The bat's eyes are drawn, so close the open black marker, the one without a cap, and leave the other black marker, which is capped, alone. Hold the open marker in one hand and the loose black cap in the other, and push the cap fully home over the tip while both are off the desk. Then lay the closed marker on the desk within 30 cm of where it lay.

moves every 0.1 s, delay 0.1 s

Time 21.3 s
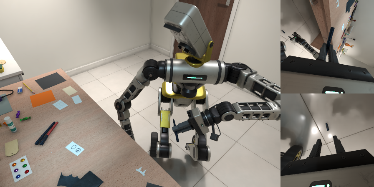C537 R484802434500600500413500450039e470687469 L533649381413550500450413501009e652624389

R500521500e501521500 L500521500e500521500
R500519500e500520501 L500520500e500520500
R500520500e500520500 L500520500e500520500
R500521500e500520500 L500520500e500520500
R500520500e499520500 L500520500e500520500
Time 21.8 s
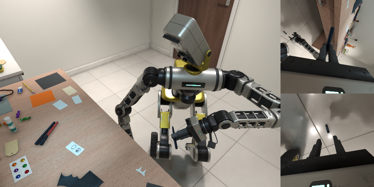C537 R484814434500600500413500450039e471698469 L533660381413550500450413501009e652635389

R500520500e499520500 L500520500e500520500
R500520500e500520500 L500521500e500521500
R500520500e500520501 L500520500e500520500
R500520500e500520501 L500520500e500520500
R500520500e500520500 L500520500e500520500
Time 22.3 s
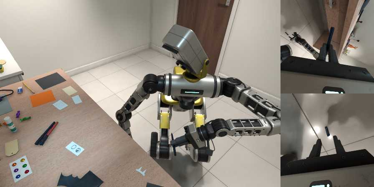C537 R484825434500600500413500450039e471710469 L533671381413550500450413501009e652647389

R500517500e498518501 L500517500e500519500
R500513500e494516503 L500512500e500516500
R500508500e496510502 L500507500e500510500
hold
hold
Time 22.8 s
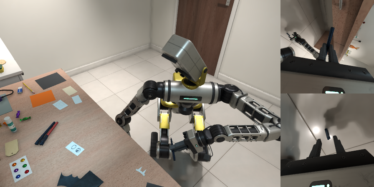C537 R484832434500600500413500450039e469716470 L533678381413550500450413501009e652653389

hold
hold
hold
R499504501500500500497
R499509502500500500495
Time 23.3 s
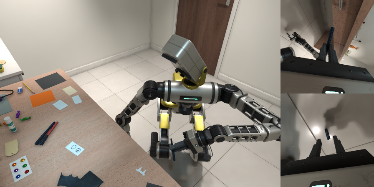C537 R484833434500600500413500450036e470717469 L533678381413550500450413501009e652653389

R498516503
R498523504
R498526505500501500500
R497525505
R497521504
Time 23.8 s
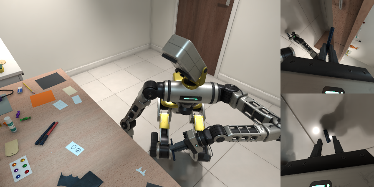C537 R483845436500600500413500451034e480723463 L533678381413550500450413501009e652653389

R498516502
R499510501
R499505501
hold
hold
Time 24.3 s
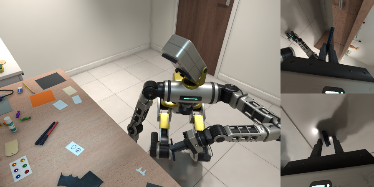C537 R482849437500600500413500451033e489726458 L533678381413550500450413501009e652653389

hold
R501500500500500500492
hold
R500500501500500500492
hold
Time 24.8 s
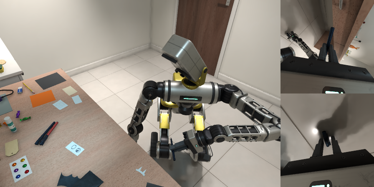C537 R482849437500600500413500451017e489726458 L533678381413550500450413501009e652654389

R500501501500500500493
hold
R500500500
hold
R500499500500500500494
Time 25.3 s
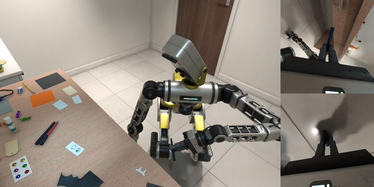C537 R482849437500600500413500451015e489726458 L533678381413550500450413501009e652654389

R500498500
R500494500
R500489499
R500484499
R502479500
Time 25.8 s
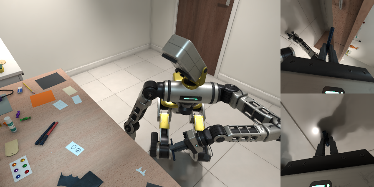C537 R482845437500600500413500451015e480723463 L533678381413550500450413501009e652654389

R503474498
R503471498
R502475498
R502483499
R501491499
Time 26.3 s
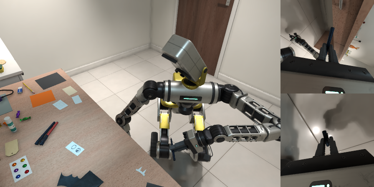C537 R484832436500600500413500451015e468715471 L533678381413550500450413501009e652654389

hold
hold
hold
R501498499 L500499500
R500495500e498494498 L500495500e500495500
R499490500e499489497 L500490500e500490500
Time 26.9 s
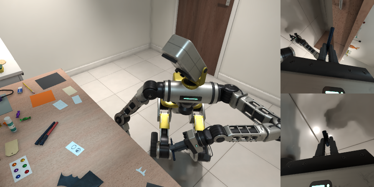C537 R484830436500600500413500451015e467714471 L533678381413550500450413501009e652653389

R500485500e500485499 L500485500e500485500
R501481500e500482500 L500482500e500481500
R500477500e498478501 L500477500e500478500
R500475500e497476502 L500474500e500477500
R500477500e498478501 L500477500e500479500
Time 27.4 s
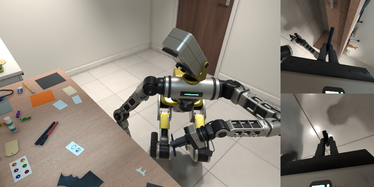C537 R484820436500600500413500451015e466703471 L533667381413550500450413501009e652642389

R500480500e500480500 L500480500e500480500
R500481500e500480500 L500481500e500480500
R500480500e500480500 L500480500e500480500
R500480500e500480500 L500481500e500481500
R500480500e500480500 L500480500e500480500
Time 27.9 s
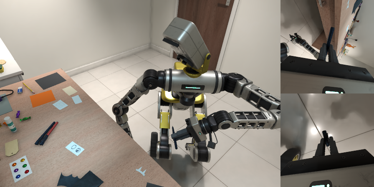C537 R484808436500600500413500451015e466692471 L533656381413550500450413501009e652631389

R500481500e501481500 L500481500e500480500
R500480500e500480500 L500480500e500480500
R500481500e500480500 L500481500e500481500
R499481500e500480500 L500480500e500481500
R500480500e500480500 L500480500e500480500
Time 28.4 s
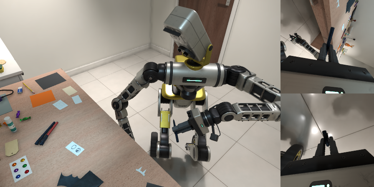C537 R484797436500600500413500451015e466681471 L533645381413550500450413501009e652620389

R500480500e500480500 L500480500e500480500
R500481500e500480500 L500481500e500480500
R500480500e500480500 L500480500e500480500
R500480500e501480500 L500480500e500480500
R500480500e501480500 L500480500e500480500
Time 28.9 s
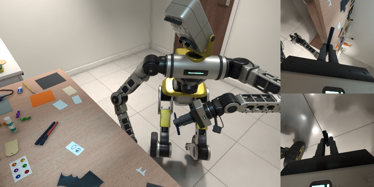C537 R484786436500600500413500451015e466669471 L533634381413550500450413501009e652609389

R500480500e500480500 L500480500e500480500
R500482500e501481499 L500482500e500481500
R500487500e505484497 L500487500e500483500
R500492500e504490498 L500492500e500489500
hold
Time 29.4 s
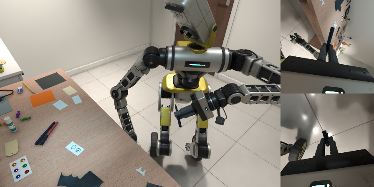C537 R484777436500600500413500451015e467660470 L533624381413550500450413501009e652599389

hold
hold
hold
hold
R503492498500501500500
R506483496500503500500
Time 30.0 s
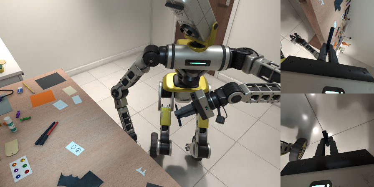C537 R484776436500600500413500451015e466660471 L533624381413550500450413501009e652599389

R509470493500507500500
R512458490500509500500
R514451489500510500500
R515449488500511500500
R516449488500511500500
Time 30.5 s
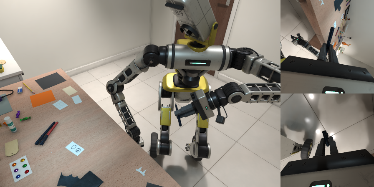C537 R490755431500600500407500464015e458651475 L533624381413550500450413501009e652599389

R516449488501511500500 L499500500
R516449489501511499500 L496501497500499501500
R516448488500511499500 L491501493
R516448488500511500500 L484502488500498502500
R516449487501511500500 L478503484500497504500
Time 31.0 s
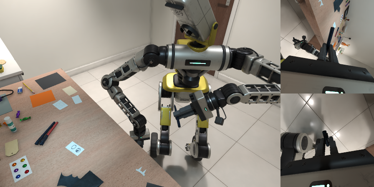C537 R499727424500600499401500485015e453646474 L530625379413549499451413500009e649600388

R515449487501510500500 L474504481500497505500
R513448487500508500500 L473503480499497505500
R510448485500505500500 L473502480499497505500
R507448484e500499475 L473503479499496504500
R504448483e499496471 L473504479500496504500
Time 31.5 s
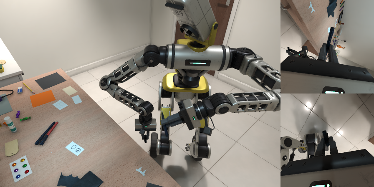C537 R505698417500600499400500499015e453645465 L516626369409541494459409498009e635605384

R503447482500499500500e496489465 L473504480500497505500
R503447482501498499500e494480460 L473503479499497505500
R502447482501498499500e494474459 L473503479499496505500
R502448482500498500500e495470461 L473503480500496505500
R501449482500498500500e496466465 L473504480500497504500
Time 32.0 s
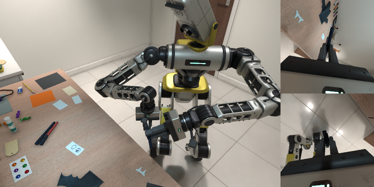C537 R507669407500600499400500496015e450634445 L500629357406533488467406496009e620612384

R495452481501498498500e492461477 L474503480499497504500
R487456480501497495500e489460492 L476502481499497504500
R477462479501496492500e485461509 L482501485499497504500
R469467477501495490500e485464517 L489502491
R465468476500495489500 L495501496500499501500
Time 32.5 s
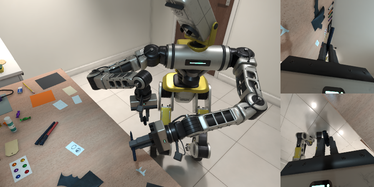C537 R499645396508600501401509491015e444613442 L488630348405526483474403496009e605619388

R465470476500496489500
R471475476500496491500
R479481474500496494500e503492489
R490489473500498497500e505489484
R499496474e507492481
